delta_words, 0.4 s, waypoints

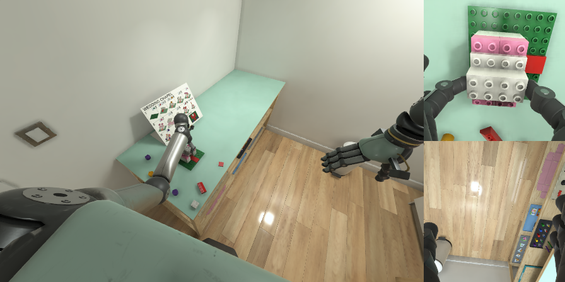R 447 400 224, 0 100 0, -94 0 34, 126, tips 0 -75 145, 23 74 147, 0 74 147, -23 74 147. L -162 709 553, -2 100 1, 85 3 -53, 57, tips 0 40 144, 23 -77 145, 0 -34 146, -23 -78 145. Base. Head 20 49. Camera 799, 0 76 66, 100 0 0

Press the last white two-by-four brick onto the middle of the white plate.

R right 0 tipaway 0i500500500m500500500r500500500 L up 4 tipaway 0 open 3t500502500i500499500m500498500r500499500 B500500500
